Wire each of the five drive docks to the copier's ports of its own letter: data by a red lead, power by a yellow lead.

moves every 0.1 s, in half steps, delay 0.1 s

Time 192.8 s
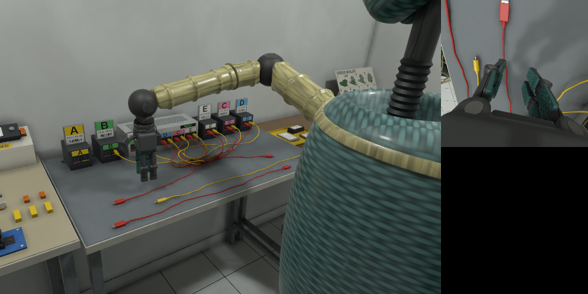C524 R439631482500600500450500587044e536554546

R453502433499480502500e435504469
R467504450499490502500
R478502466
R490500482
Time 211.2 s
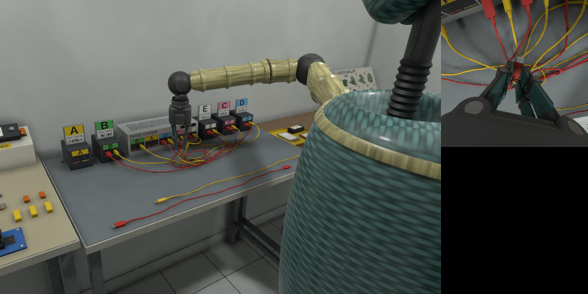C524 R460626538501600500599499515016e575552557

R425496477502462501500e426490487
R427496478502462501500e427492485
R425496482500464500500e428494484
R424498483499464502500e428496481
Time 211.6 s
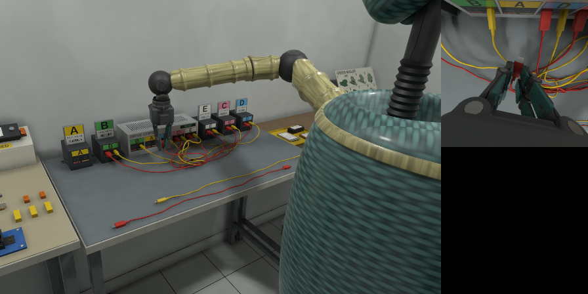C524 R443626534500600501591499542016e558550553

R426500487501466503500e431500480
R436502499502478501500e441502482
R449508512e455504485
R463520520e467510490
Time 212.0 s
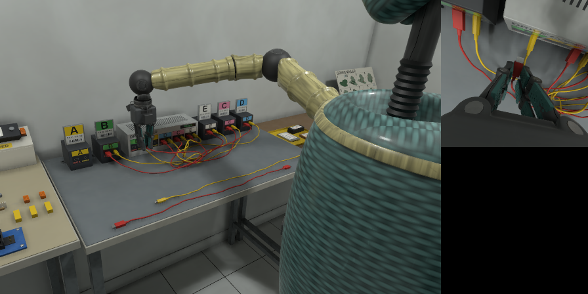C524 R428626532501600501580499560016e545551549

R474528524501500503500e480516495
R487530518
R495524509
R499512502500500500500
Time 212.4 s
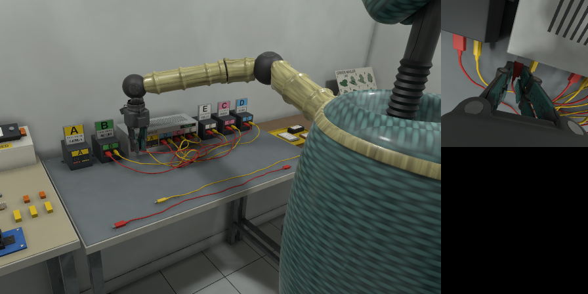C524 R424632537500600501580500560016e542554549

hold
R499500497
hold
hold
hold
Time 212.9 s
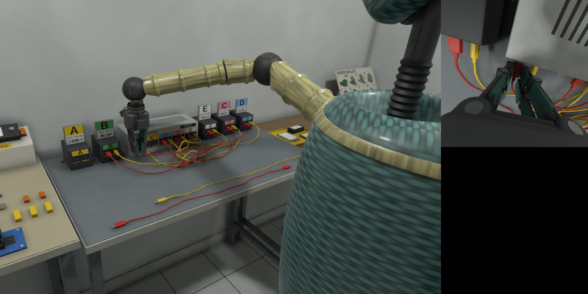C524 R423633537500600500580500560016e541554548

R499498502
R495498504
R494500506
R494500506
R494500506
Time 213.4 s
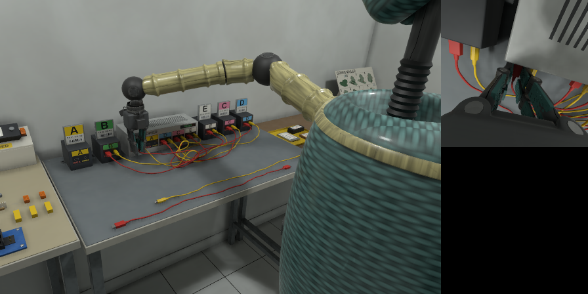C524 R423633538500600500580500560016e540554548

R493500508
R492500509
R491500511
R490500513
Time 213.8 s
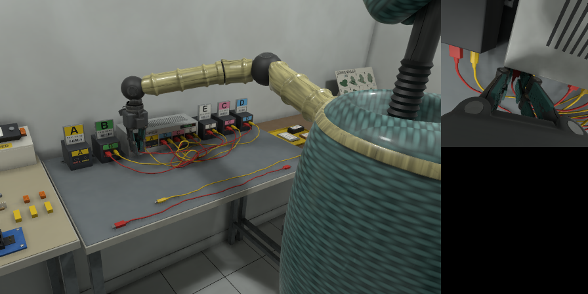C524 R422633539501600500580500560016e539554548

R489500515
R489500515
R489500515
R486502520
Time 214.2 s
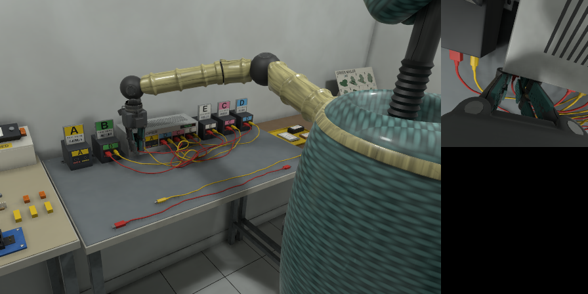C524 R421633540501600499580499560016e538554547

R499502502502500501500
hold
hold
hold
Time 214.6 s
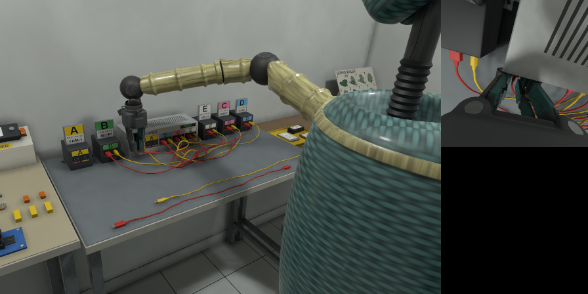C524 R421633540501600500580499560016e538553547

hold
hold
R500500500
hold
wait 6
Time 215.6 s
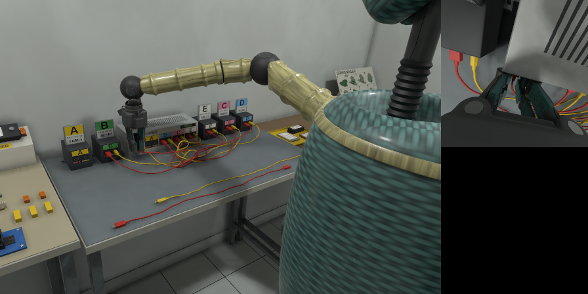C524 R421633540501600500580499560016e539553547

R500500500500500500510
R500500500500500500506
hold
R501498498
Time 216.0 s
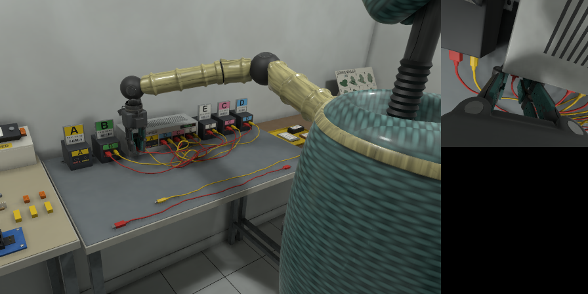C524 R421633540501600500580499560022e539553547

R499494497
R499480497501502503500
R504466498
R519460499502500501500
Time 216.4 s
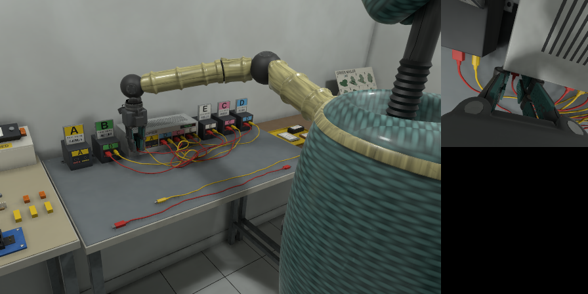C524 R422630540500600500580500560022e540552548

R537466503502500501522
R567480509500502500500e569498524
R592490517498506499500e591506530
R604496520498516499500e601506529
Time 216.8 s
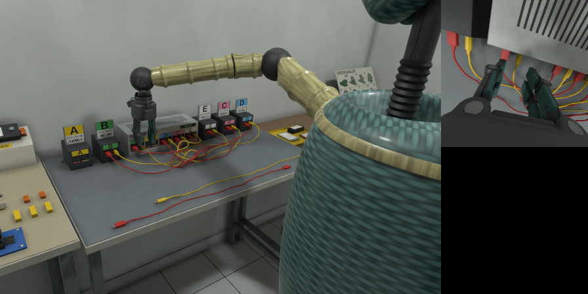C524 R435625542499600501581500558044e554550552

R605494518500526500500e608506526
R608496514501532498500e608510522
R608498517501532498500e608516517
R610500518498532499500
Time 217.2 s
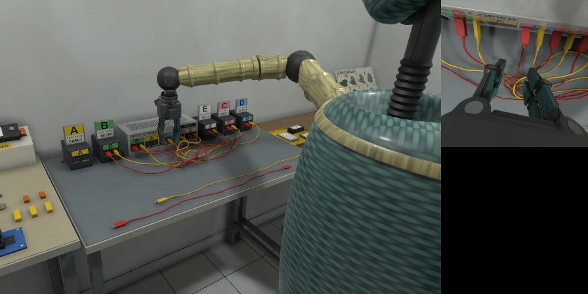C524 R458624546499600501592500540044e577552557

R610500518498532499500
R608504517499532497500
R606504516499534497500
R607506519501534498500
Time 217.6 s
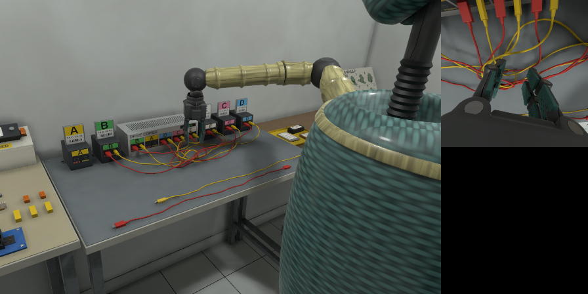C524 R481625550499600501599501516044e602558558

R607506519501532498500
R608506517498532499500
R608506517498532499500
R610506518501534498500
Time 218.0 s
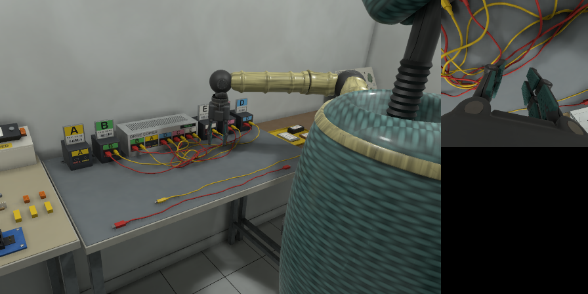C524 R505626554499600501600501492044e626569554

R607506519501534498500
R607506519499532497500
R608506517499532497500e594556455
R608506517501532498500e590556449
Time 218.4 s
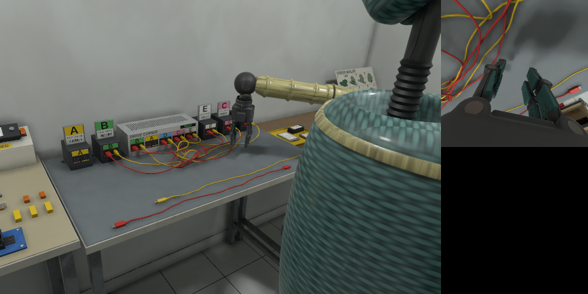C524 R528627558499600501595501468044e648583545

R608506517501532498500e586560444
R607504519501534498500e581558441
R607506519499534497500
R609506520499532497500
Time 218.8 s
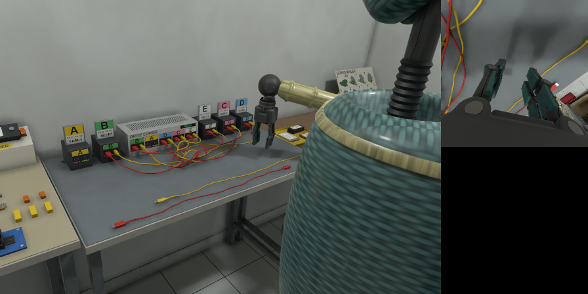C524 R552629562499600501584501446044e666596532

R608504517501532498500
R608504517501532498500
R605506518501532498500
R598506516501530498500e558508437
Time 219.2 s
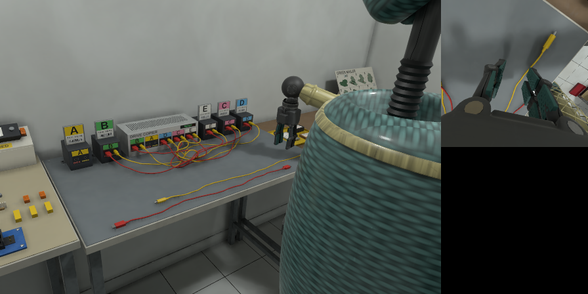C524 R575630566499600501569501428044e680605517

R585504513499526497500e556472447
R562500509499514497500e545454464
R538498506501504498500e530456476
R520498502e517474487
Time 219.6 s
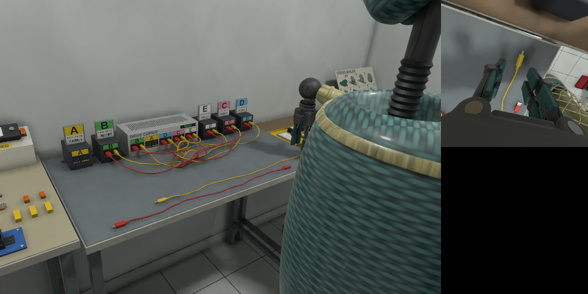C524 R589631569500600501560501420044e690598508

hold
hold
hold
R498518499500502500477e506482497
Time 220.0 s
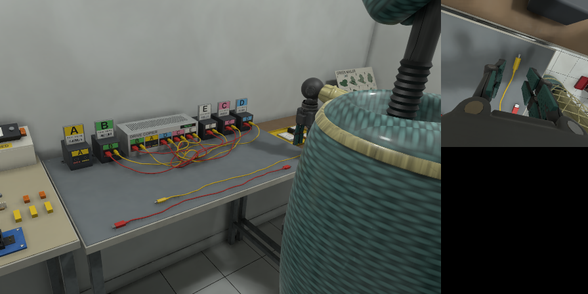C524 R590631569501600501560501420044e691597507

R498538499e509464496
R498546499e506474497
R500544500
R500536500
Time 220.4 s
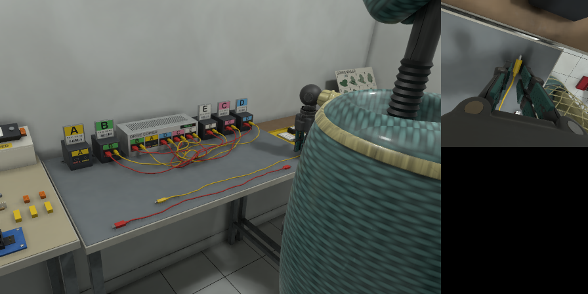C524 R590640569501600501559501420021e692592507

R501524498
R499510497500500500500
R499504497500500500490
R499504497500500500490
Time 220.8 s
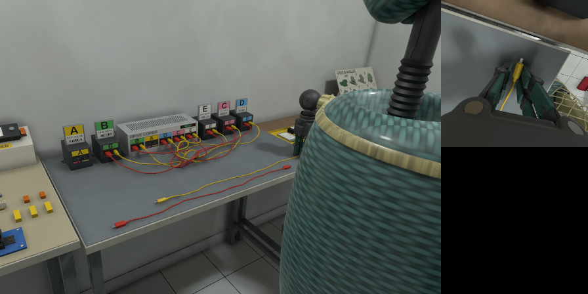C524 R590643569500600501559501420021e693593506

R499504497500500500490
R498502499500500500488
hold
hold
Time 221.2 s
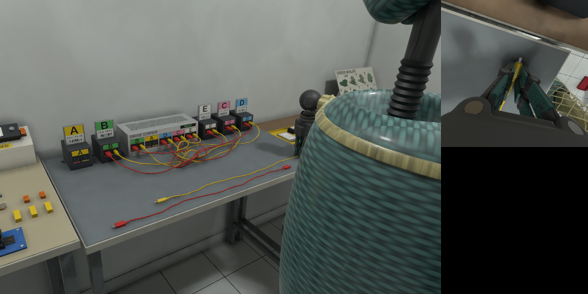C524 R590643569500600501559501420011e693593506

hold
hold
R498484499
R497464498
R487444490501494498500
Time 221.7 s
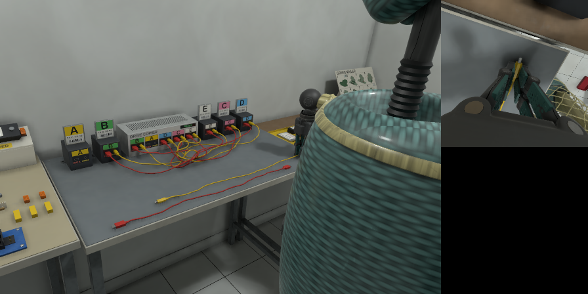C524 R589639569500600501559501420011e692592507

R474436480501488498500
R450440463500480500500
R426452448498472499500e465496544
R414464440498470499500
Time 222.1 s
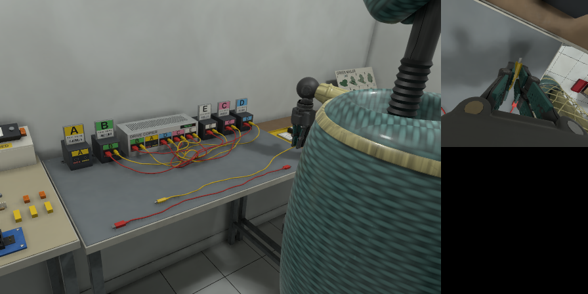C524 R580627562500600501571501429011e688590513

R411474438500470500500
R411476438500468500500
R411476438499468502500
R410478440499470502500
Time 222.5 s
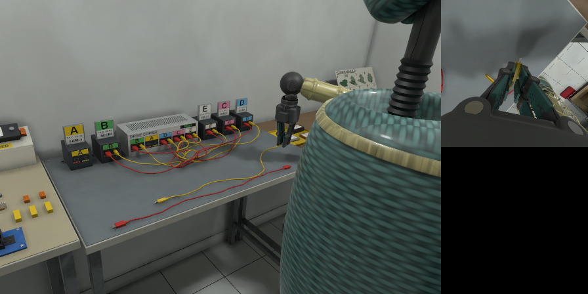C524 R561622549500600502585501447011e676587526

R412478441497470501500
R412478444497468501500
R413480447499468502500
R408484451500470500500
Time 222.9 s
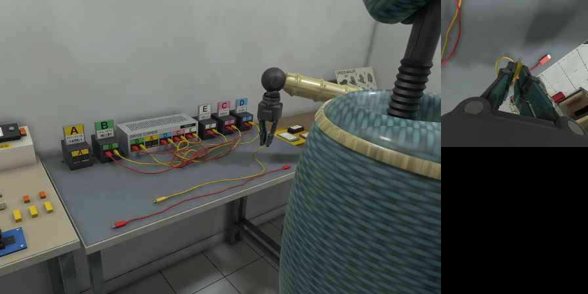C524 R541617536500600501595500469011e659581539

R403484457500470500500
R397488465499470502500
R395492473499470502500
R395498485499468502500
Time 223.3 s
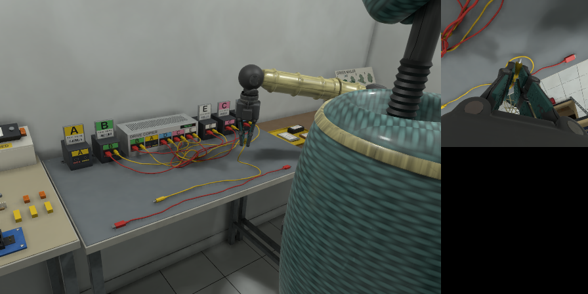C524 R519615528500600501600500491011e636574551

R394504496499468502500
R392508506499470502500
R394510514502470501500
R396514523502470501500e402486517
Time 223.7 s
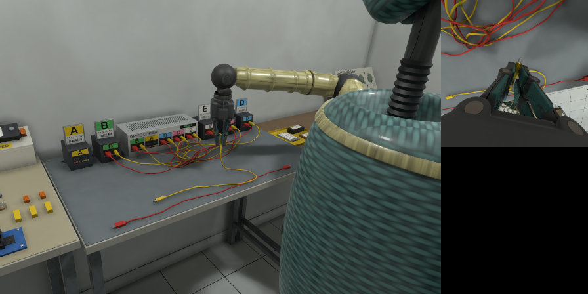C524 R496616529500600500599499515011e612567557

R398518528501470503500e410492512
R398520531501470503500e412496508
R398518531501468503500
R398520531502468501500
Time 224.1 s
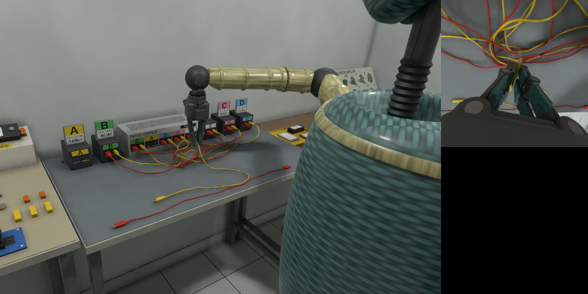C524 R474620535500600500593500538011e591565559

R399518534502470501500
R404520534501472503500e415500494
R410518535502474504500e423502492
R426518535503482502500e433502491
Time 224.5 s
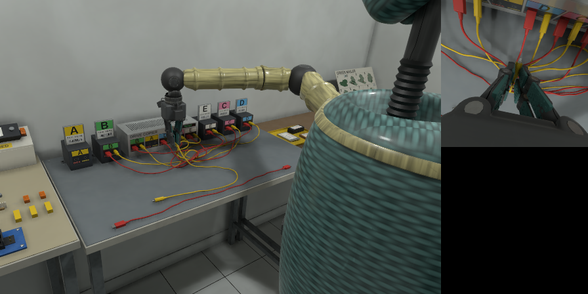C524 R453625542500600500582500557011e572564558

R442516536502492501500e447506492
R458524536
R473532535
R488532525
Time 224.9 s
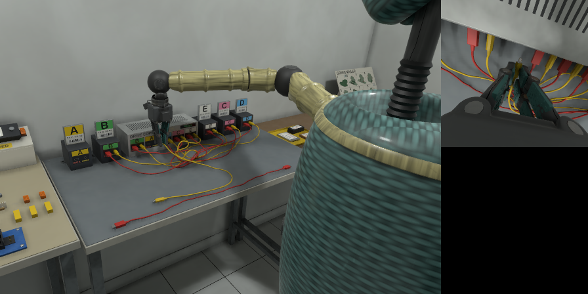C524 R442630549500600500580500560011e562566556

R496526511
R501514503
hold
hold
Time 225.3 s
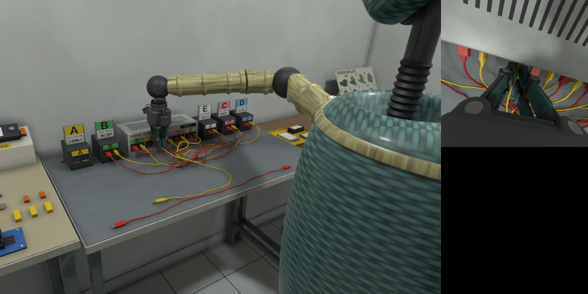C524 R442634551499600500580500560011e562567556

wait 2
R498498499
R496498502
R495498504
R494498506
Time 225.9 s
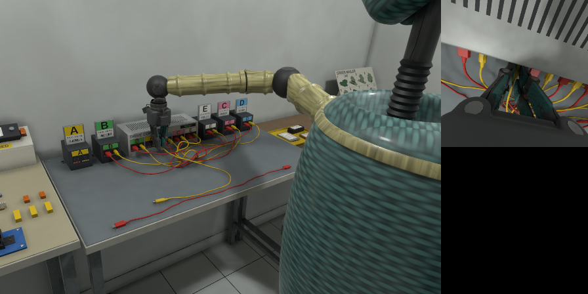C524 R441634552500600500580500560011e561566556

R494498506
R493498508
R492500509
R491500511
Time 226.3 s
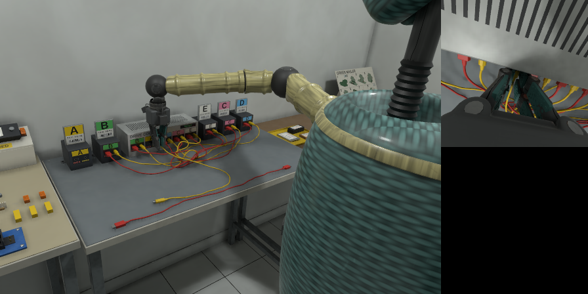C524 R440634552500600500580500559011e560566556

R490500513
R488500516
R487500518
R488500516e496510500
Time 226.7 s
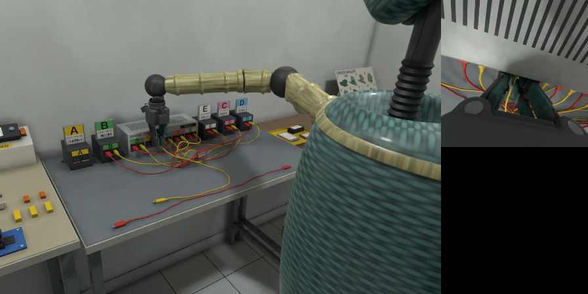C524 R440633554501600499580500560011e559566556

R499502502500500500500e500498500
R499500502501500503500e506494501
Re506500501
R497500501502500501500
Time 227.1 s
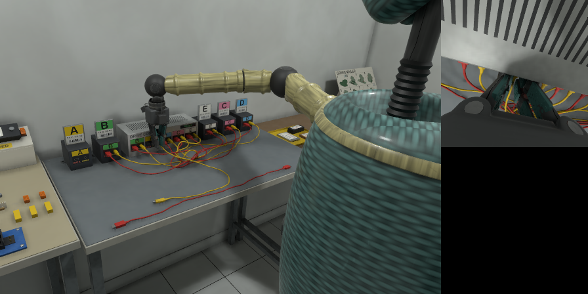C524 R440634554500600499580500560011e559566556

R497500501
hold
R500500500500500500500
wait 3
R498500499500500500510
R498500499500500500506
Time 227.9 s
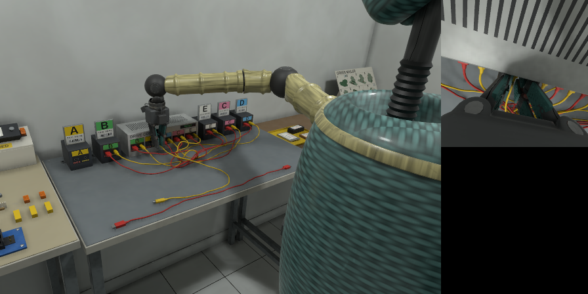C524 R440634554500600500580500559011e559566556

hold
R501498498
hold
R501484498502500501500
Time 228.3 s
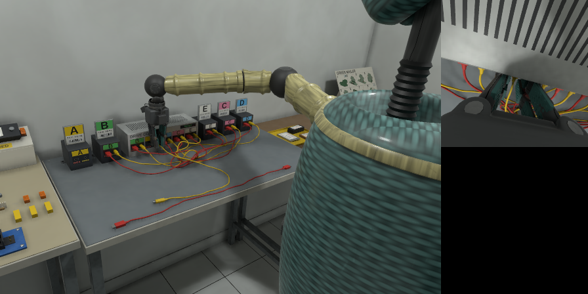C524 R439634554500600500580500559017e559566556

R502466497502500504500
R506458482
R511460465500498500527
R513474450501490498500e511494502
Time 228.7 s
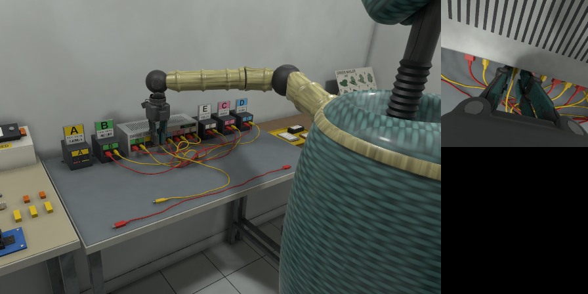C524 R440627551498600501580501559017e562563556

R514488441500482500500e506498501
R514496436498472499500e506500501
R516498437498464499500e506502501
R516500437500462500500e506502501
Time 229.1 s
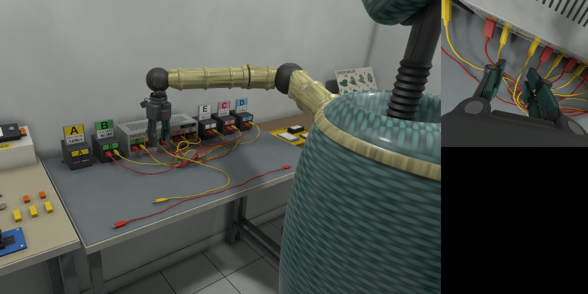C524 R444625539499600501569500572044e563563556

R516500437500462500500
R516500437498462499500
R516504437498462499500
R515506439498462499500
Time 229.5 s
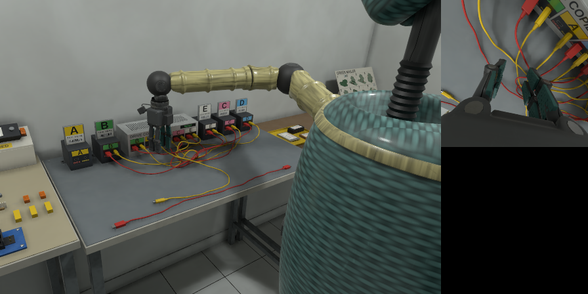C524 R447625525499600500546500589044e564562556

R515506439498462499500e496504500
R515506439500462500500e497508501
R516506437500462500500e496504500
R516504437498462499500e494500499
